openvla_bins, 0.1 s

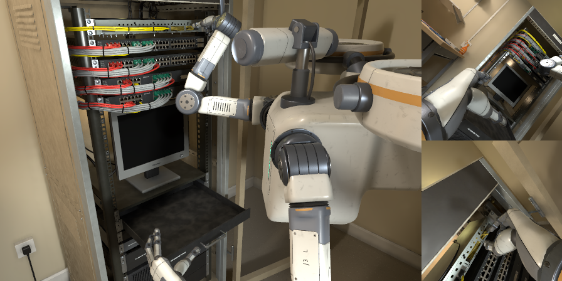R -43 -423 1080, -80 -11 59, 58 -37 73, 12, tips 15 27 124, 15 66 125, 6 44 74, -10 40 66, -21 39 59. L -92 273 790, 17 -46 87, 92 39 2, 96, tips 15 12 123, 21 -106 124, 4 -106 125, -13 -107 122, -28 -104 102. Camera 765, 0 -93 -38

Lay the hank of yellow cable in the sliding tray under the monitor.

128 128 129 131 129 125 32 128 128 128 128 128 128 128 128 128 128 128 128 128 128 128 128 128 128 128 128 128 255 128 128 128 128 128 128 128 128 128 128 128 128 128 128 128
